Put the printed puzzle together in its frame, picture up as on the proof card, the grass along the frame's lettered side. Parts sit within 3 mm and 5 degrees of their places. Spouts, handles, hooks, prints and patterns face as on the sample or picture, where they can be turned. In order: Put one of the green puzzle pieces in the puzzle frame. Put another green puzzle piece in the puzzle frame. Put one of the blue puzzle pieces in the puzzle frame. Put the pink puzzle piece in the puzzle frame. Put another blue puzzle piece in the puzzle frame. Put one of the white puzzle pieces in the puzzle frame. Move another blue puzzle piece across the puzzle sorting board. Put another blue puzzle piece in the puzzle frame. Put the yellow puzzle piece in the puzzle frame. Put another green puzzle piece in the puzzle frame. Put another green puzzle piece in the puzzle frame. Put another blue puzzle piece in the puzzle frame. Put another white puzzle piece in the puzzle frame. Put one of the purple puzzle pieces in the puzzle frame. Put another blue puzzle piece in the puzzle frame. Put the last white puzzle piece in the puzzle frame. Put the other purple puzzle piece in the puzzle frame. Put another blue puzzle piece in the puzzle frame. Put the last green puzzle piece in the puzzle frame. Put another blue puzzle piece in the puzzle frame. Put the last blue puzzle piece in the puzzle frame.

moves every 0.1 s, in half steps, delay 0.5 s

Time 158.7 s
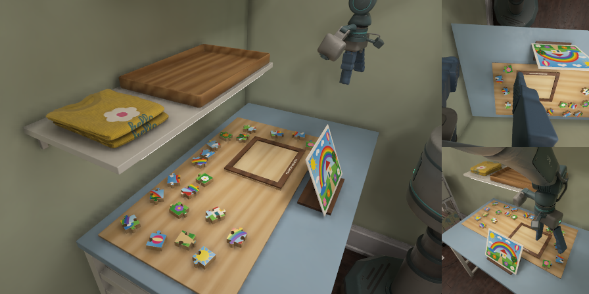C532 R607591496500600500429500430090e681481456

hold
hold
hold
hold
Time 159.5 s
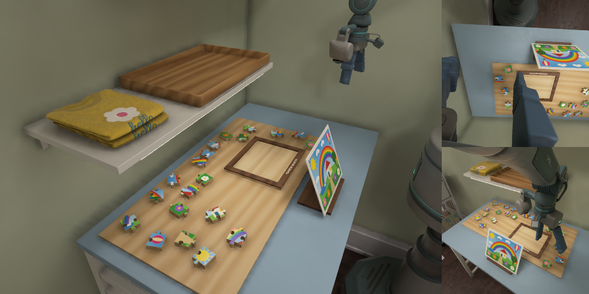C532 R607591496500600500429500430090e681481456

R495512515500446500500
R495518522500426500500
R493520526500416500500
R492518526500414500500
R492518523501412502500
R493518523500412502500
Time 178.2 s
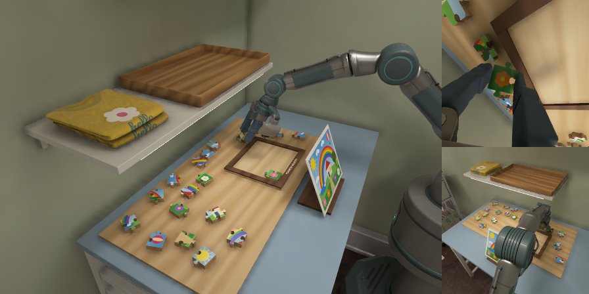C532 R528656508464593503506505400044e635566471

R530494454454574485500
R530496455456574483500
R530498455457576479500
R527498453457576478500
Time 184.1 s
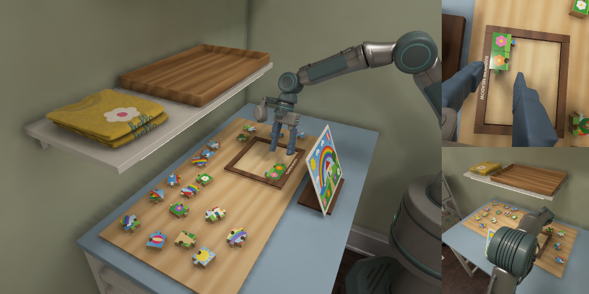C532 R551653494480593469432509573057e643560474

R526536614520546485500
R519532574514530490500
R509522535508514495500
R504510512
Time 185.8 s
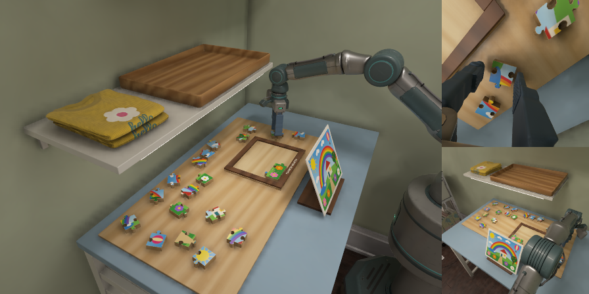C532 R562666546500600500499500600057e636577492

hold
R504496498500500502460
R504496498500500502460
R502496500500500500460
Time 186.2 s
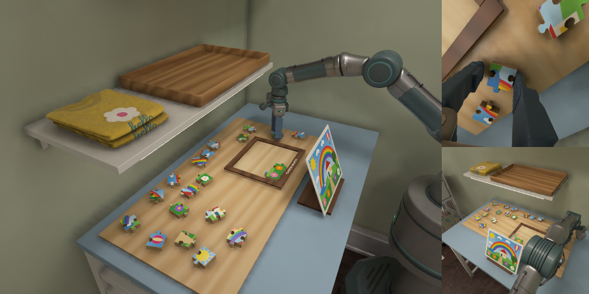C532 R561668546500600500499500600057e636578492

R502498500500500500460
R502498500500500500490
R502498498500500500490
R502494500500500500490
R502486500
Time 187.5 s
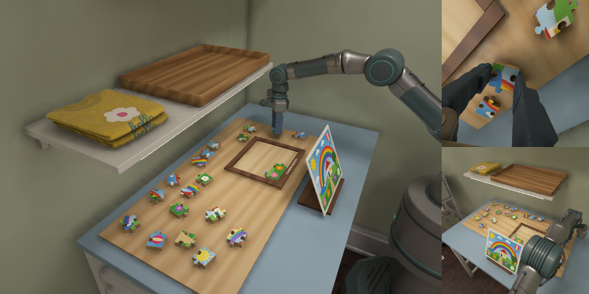C532 R561662546499600500497500600044e637575491

R452486373502452501500
R448486376502452501500
R446492377503450499500
R445494377501450498500
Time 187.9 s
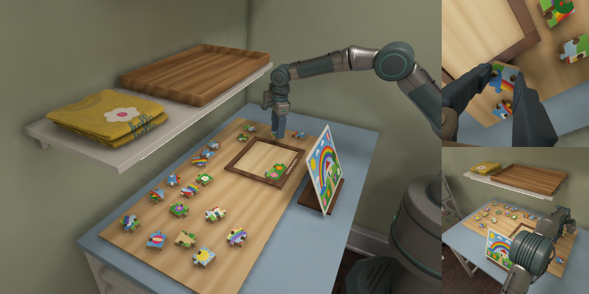C532 R556659525498600503474497596044e638567479

R445500379500450497500
R445506383497450497500
R457512403494460497500
R473512437492474496500
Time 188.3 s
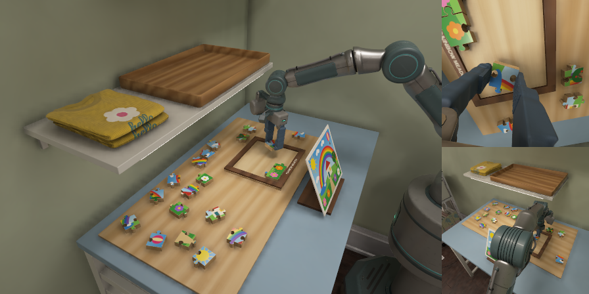C532 R545657499497600504442495581044e634565467

R488508469493486497500
R498502489
hold
hold
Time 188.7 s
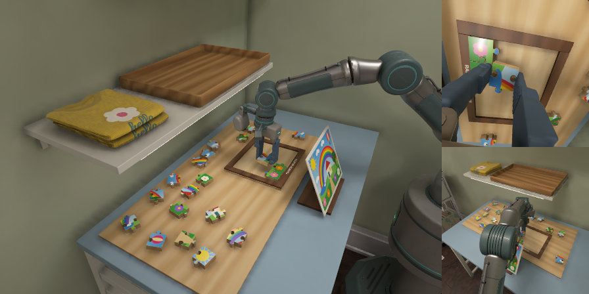C532 R534658475499600503418497557044e626571457

hold
R504504502
R505512501
R505512501501500502500
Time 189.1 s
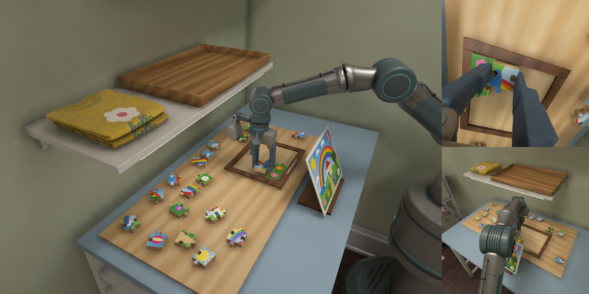C532 R532660471500600500414500552044e624574456

R504506500
R503500501
R501498502
R501498502
R502498499
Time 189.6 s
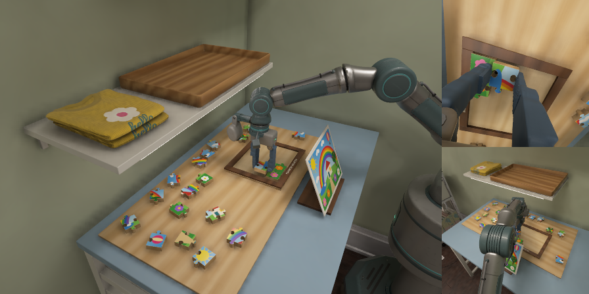C532 R532662471500600500414500552044e624574456

R502502499
R504504500
R504504500
hold
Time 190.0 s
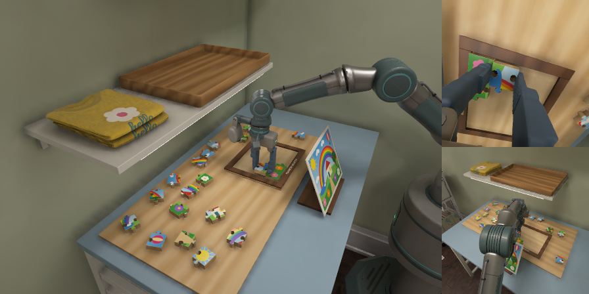C532 R532663472499600500414499552044e624574456

hold
R503496501500500500513
hold
hold
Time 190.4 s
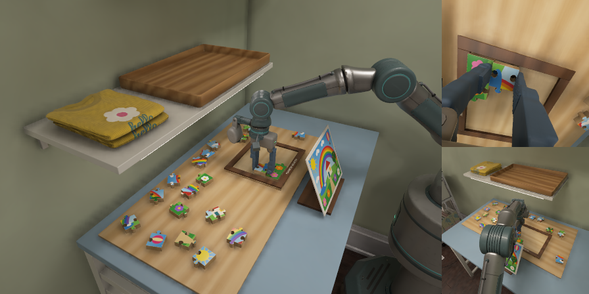C532 R532664471499600500414499552044e624574456

hold
R502496499
R502486499
R502474499500496500500
R502472496500480500500
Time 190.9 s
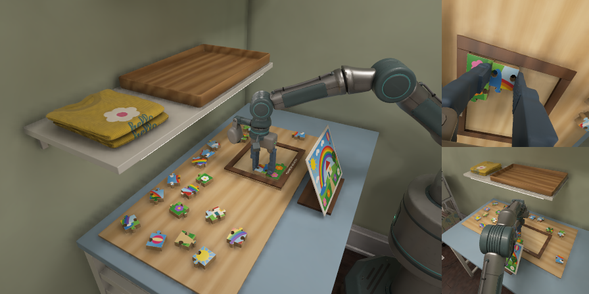C532 R532664472499600500414499552057e624574456

R504478491500462500500
R505484484500442500500
R504486479500426500500
R503490476500420500500
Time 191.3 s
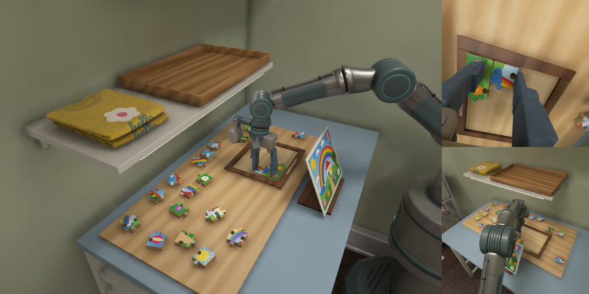C532 R532662471499600500414499551057e624574456

R504494475500418500500
R506496476500418500500
R506498477500418500500
R505502478500418500500
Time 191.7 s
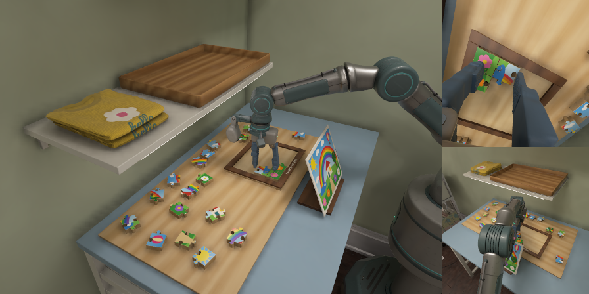C532 R533658468500600500401500515057e625572455

R504504478500420500500
R506506477500422500500
R506508478500426500500
R506510485500444500500
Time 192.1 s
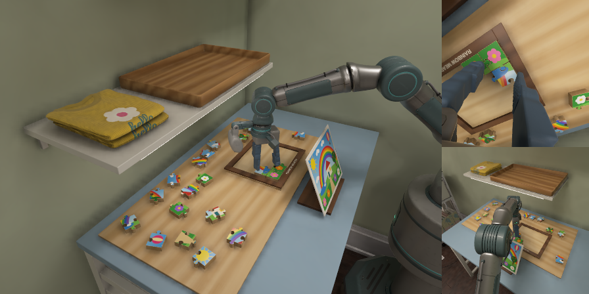C532 R533658463500600500410500457057e625571452

R504508491500466500500
R503504496
R502500499500496500500
hold
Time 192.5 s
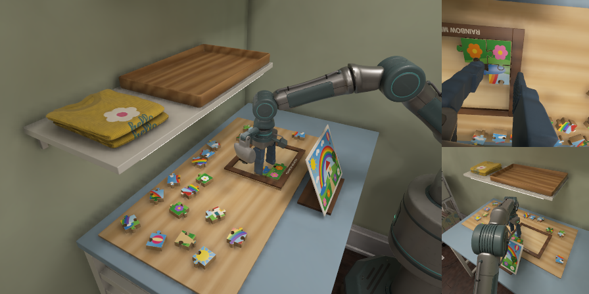C532 R533660459500600501441500419057e625571450

hold
R504496498
B500505500
B499514500
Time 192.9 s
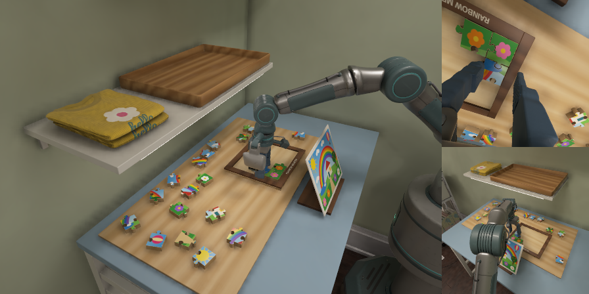C532 R533662458500600501460500408057e625571450

B498526500
B498536500
B497545500
B497553500
B496560501
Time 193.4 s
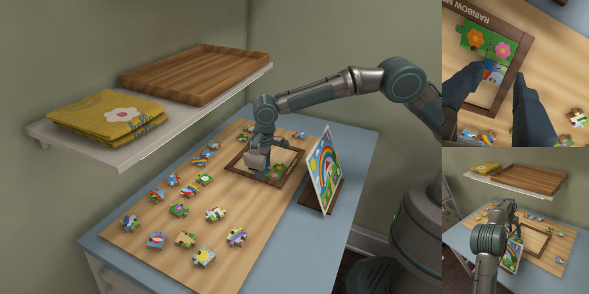C532 R533661457499600500461500408057e624571448

B496565501
B495569500
B496571500
R503496501 B496571500
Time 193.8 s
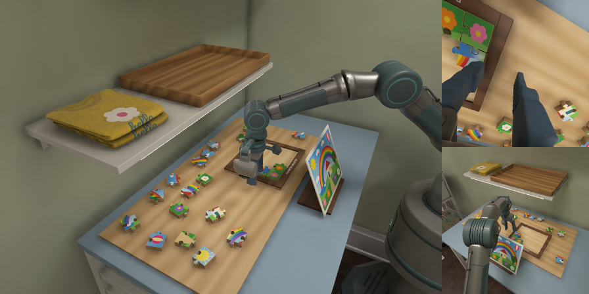C532 R520662443500600500461500408057e612571435

B496570501
B495566501
B496561501
B497555500
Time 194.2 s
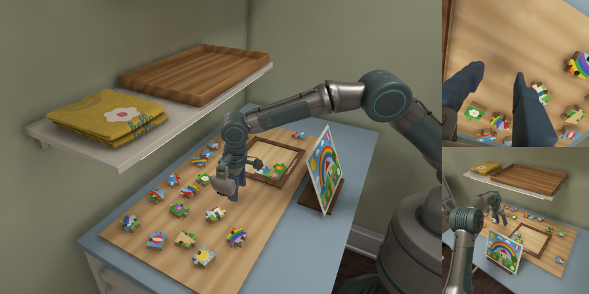C532 R502662421500600501461500408057e593571413

B497547500
B497538500
B498528500
B499517500
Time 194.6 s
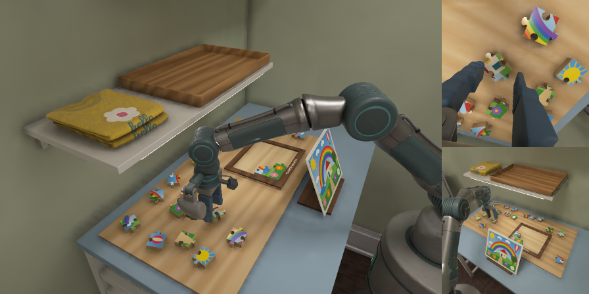C532 R485662402500600501461501408057e575571393

hold
hold
R503498501 B500500500
R503508501
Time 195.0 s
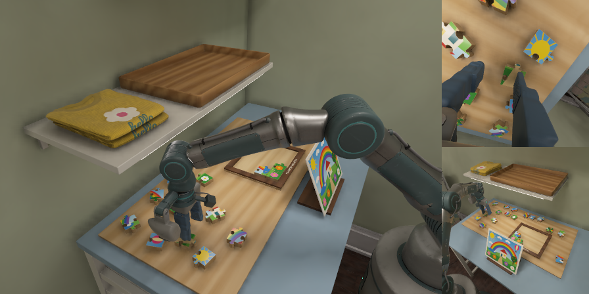C532 R473662389500600501461501408057e564571380

R503518501500502500500
R505522502
R503522503
R503518501
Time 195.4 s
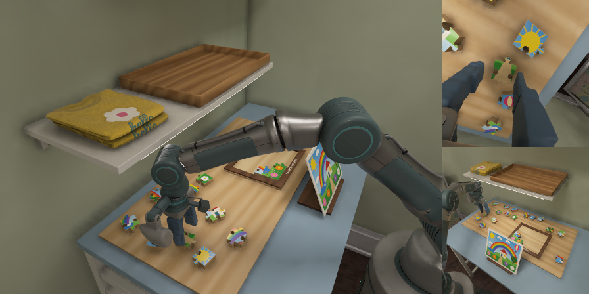C532 R471661387500600501461500408057e563571379

R503512501
R502504499
hold
hold
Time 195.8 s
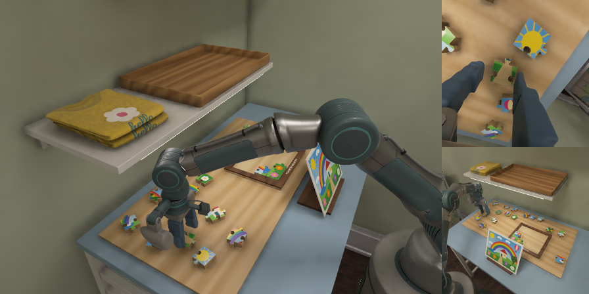C532 R471665387500600501460500408057e562572379

hold
R503496501498500501460
R503496501498500501460
R504498500500500500460
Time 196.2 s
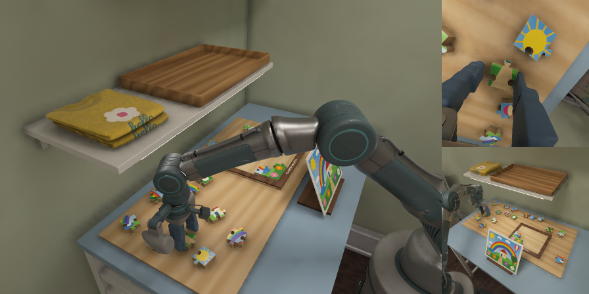C532 R471668387500600501460500408057e561573379

R504498498
R502496499500500500460
R502496499500500500490
R503492501500500500490
R503484501500500500490
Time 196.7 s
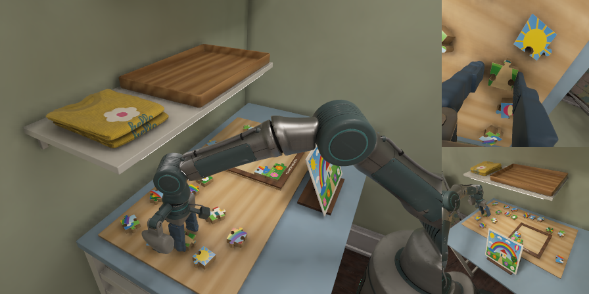C532 R471668387499600500460500408051e561573379

R503472501
R503462501
R514464512501510502500
R531478530501528502500
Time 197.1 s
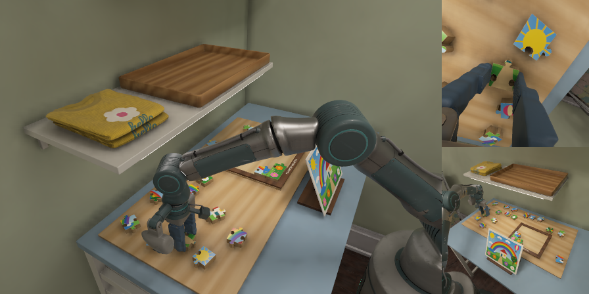C532 R471668387500600500460500408044e561573379

R552490555500550500500
R570492576500570500500
R580488586500580500500
R584486589500584500500
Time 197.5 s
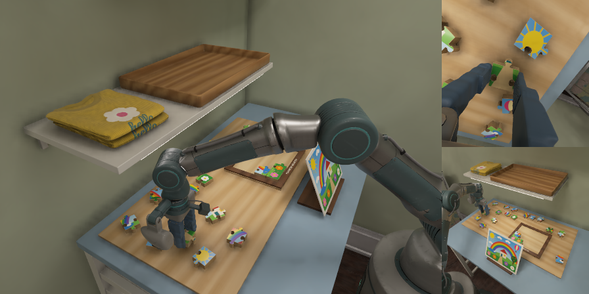C532 R471663387500600500460500409044e563570379

R583488588500584500500
R583488588501584498500
R583486589501582498500
R582486590500582498500
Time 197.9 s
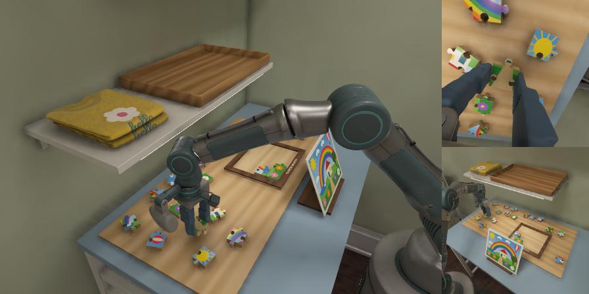C532 R483661400499600500427499432044e573561385

R583486591502584500500
R583486588502584500500
R584486587502584500500
R582488588499582498500
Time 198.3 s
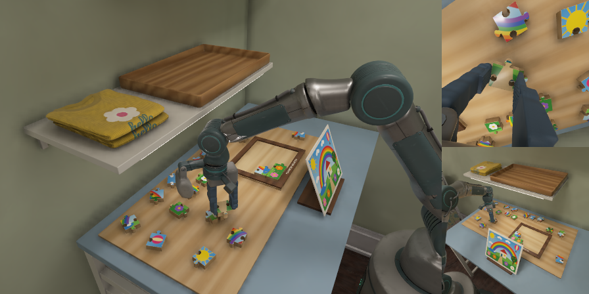C532 R502659420499600500400499493044e584554392

R582490588500582500500
R583492590502584499500
R583494590501584499500
R583498588501584498500
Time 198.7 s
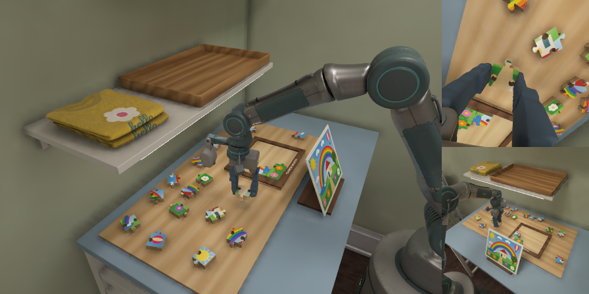C532 R516657437499600500410499544044e594549398

R581500588501582498500
R581502588501582498500
R581508587500582498500
R580514585502580498500
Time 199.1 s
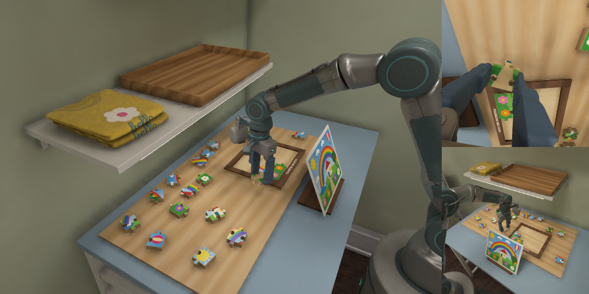C532 R533655455499600500452499588044e602547404

R567516570502566498500
R544514545502544499500
R521510523502524499500
hold
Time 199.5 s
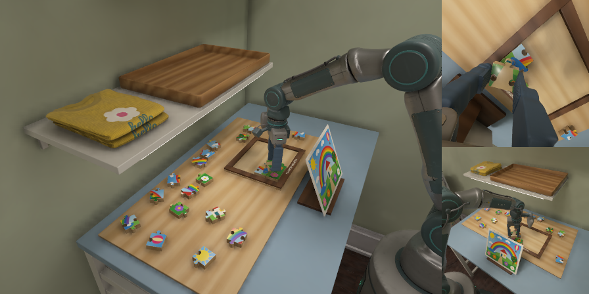C532 R552656476499600500517501599044e608548412

hold
R501498497
hold
R501500497
